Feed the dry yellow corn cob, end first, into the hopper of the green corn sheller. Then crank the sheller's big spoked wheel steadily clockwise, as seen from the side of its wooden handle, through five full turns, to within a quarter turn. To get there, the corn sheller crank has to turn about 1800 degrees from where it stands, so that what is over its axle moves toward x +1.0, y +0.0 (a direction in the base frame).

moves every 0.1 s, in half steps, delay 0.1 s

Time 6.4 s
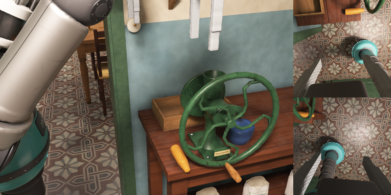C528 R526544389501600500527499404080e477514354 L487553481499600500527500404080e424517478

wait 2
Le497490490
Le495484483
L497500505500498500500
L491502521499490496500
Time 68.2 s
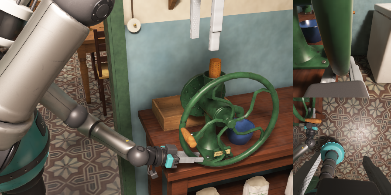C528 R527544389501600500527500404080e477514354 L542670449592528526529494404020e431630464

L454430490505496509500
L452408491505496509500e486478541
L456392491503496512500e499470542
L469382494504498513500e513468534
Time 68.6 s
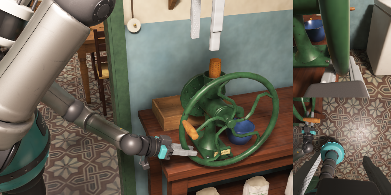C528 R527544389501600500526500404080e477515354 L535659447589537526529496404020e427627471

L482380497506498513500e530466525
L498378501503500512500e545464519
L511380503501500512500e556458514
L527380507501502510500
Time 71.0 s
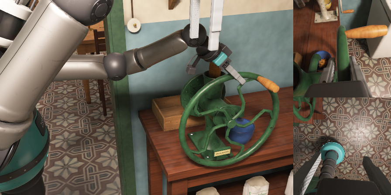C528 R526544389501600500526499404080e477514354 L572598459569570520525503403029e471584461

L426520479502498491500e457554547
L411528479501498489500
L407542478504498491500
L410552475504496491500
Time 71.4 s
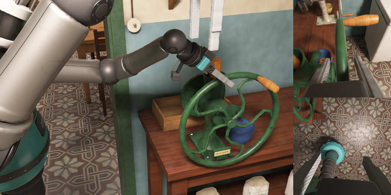C528 R526544389501600500527500404080e477514354 L559599454575563521526502403046e463593471

L417566477503496489500
L426578481503498489500
L436586485503498489500
L446592486503496487500
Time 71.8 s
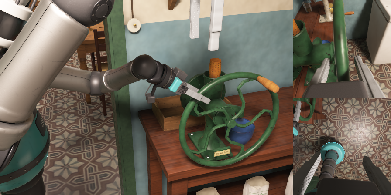C528 R526544389501600500527500404080e477514354 L540611449580555524528503404046e449607477

L459598486503498487500e433548504
L471602492503498487500e437542499
L485604498502498485500e445540490
L498604499500498485500
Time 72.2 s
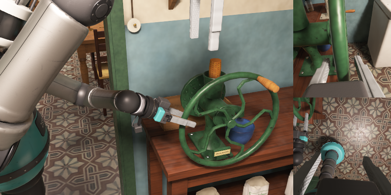C528 R526544389501600500527499404080e477514354 L531632446584547527530501405046e434618478

L511602503500498485500
L524600506502500483500
L536596511502500483500e498528461
L543588513502500485490e515524456
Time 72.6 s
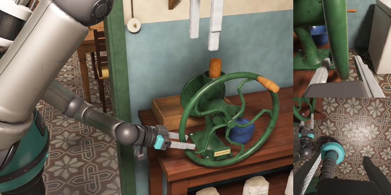C528 R526544389501600500526500404080e477514354 L533654447589536528531498405046e427626472

L542566511501500487500e522518459
L533546507500502492500
L521520507
L507506504499500498500
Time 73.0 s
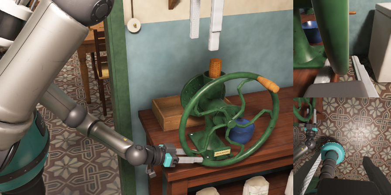C528 R526544389501600500527499404080e477514354 L541669449592528527530496405036e430630463

hold
L500500500500500500464
hold
hold
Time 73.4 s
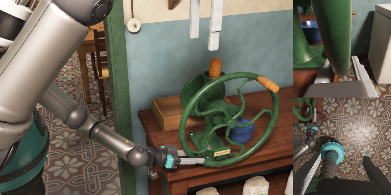C528 R526544389501600500527499404080e477514354 L542670449592527527530495405031e431630463

hold
hold
hold
L499498502
L489488499501498504500
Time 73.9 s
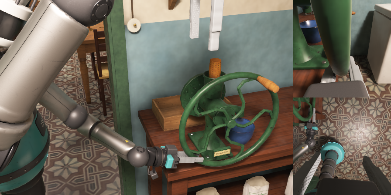C528 R526544389501600500526500404080e477514354 L542670449592527527529495404020e431630463

L479474498502498506500
L465452493502498508500
L454430490502496508500
L454408490503498510500e485478542
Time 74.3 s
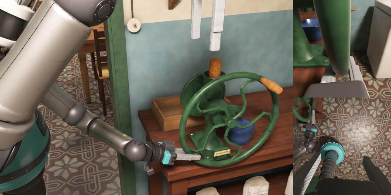C528 R527544389501600500526500404080e477515354 L539667448591533526529495405020e429629466

L458392491503498512500e497470542
L472380495505498511500e514466536
L485376498505500509500e528466527
L501376502503500510500e543464519
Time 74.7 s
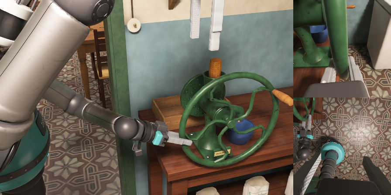C528 R526544389501600500527499404080e477514354 L530646446586544526530498405020e428623475

L514378506503502510500e558458513
L530378510503502510500e568452506
L543382513503502510500e574448498
L559388517502502508500e577442493
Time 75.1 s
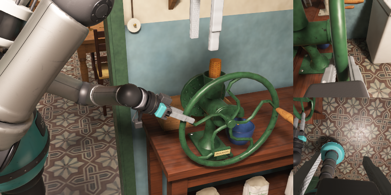C528 R526544389501600500527499404080e477515354 L533624447581554524529501404020e438615478

L569398518500502508500
L581408521500502508500
L589418523500502508500
L599432527500504506500
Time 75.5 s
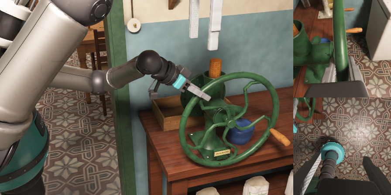C528 R526544389501600500526499404080e477514354 L546607450576561523528502404020e453604475

L603444528498504507500
L601462526497504505500
L594474524499502502500
L574484519501502502500
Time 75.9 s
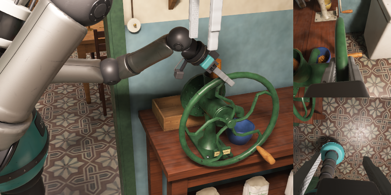C528 R526544389501600500526499404080e477514354 L565598456571568519526501403020e466590467

L554490514502502499500
L533492507
L520494505
hold
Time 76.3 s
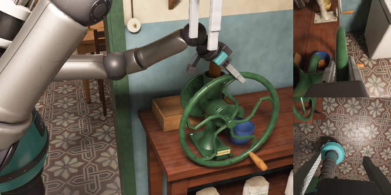C528 R526544389501600500526499404080e477514354 L573598458569569520526502403020e472583461

hold
L511494501501502498526
L502494499501502496500
L475502492501500496500
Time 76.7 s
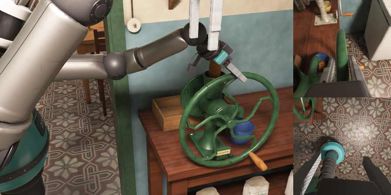C528 R526544389501600500527499404080e477514354 L574596458571568520525502403029e472583461

L446504486503498495500
L424512480504498493500e457548547
L413524476504498491500
L408540476503498489500
